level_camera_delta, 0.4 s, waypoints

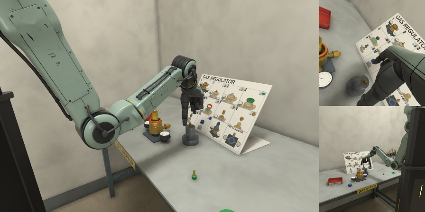R 119 305 765, 0 100 0, 46 0 89, 82, tips 19 -12 148, 20 124 148, 8 52 93, -14 48 80. Base. Camera 1235, -2 31 95, 100 6 0

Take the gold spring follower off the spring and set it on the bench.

R497490502500500500497t500504501i500496501m500500497r500500500 B500500500
